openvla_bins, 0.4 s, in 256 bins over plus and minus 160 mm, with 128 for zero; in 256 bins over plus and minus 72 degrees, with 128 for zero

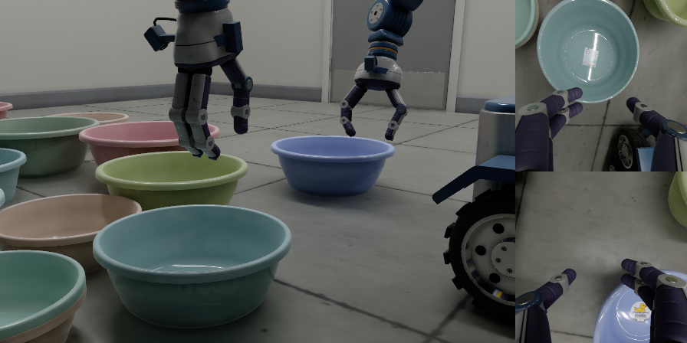R 224 -84 1016, -20 98 -6, -89 -15 43, 62, tips 0 -43 146, 12 36 147, -12 36 147. L -45 -45 608, 10 90 42, 51 -41 76, 60, tips 0 44 146, 12 -33 147, -12 -33 147. Camera 330, 0 -97 -23

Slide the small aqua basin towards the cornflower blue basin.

127 135 115 110 185 133 98 128 132 127 128 128 128 128 128 128 98 153 99 136 122 122 84 128 119 126 128 136 126 128 136 126
